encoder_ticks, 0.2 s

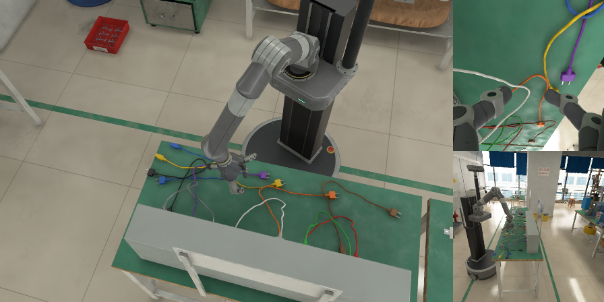R joints -13 44 -18 107 -122 -60 -45, 540 83 917, -17 33 -93, -89 -45 0, 46, tips 0 -36 176, 30 116 164, 0 34 178, -30 123 159. Torso joints 843. Base. Camera 1091 554 2471, -35 -35 -87, -64 77 -5
1898,2545,1846,3262,663,1371,1538,46,0,-36,176,30,116,164,0,34,178,-30,123,159,843,0,0,2048

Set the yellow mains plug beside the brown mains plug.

1856,2546,1866,3304,622,1403,1439,46,0,-36,176,30,121,159,0,34,178,-30,126,157,843,0,0,2048
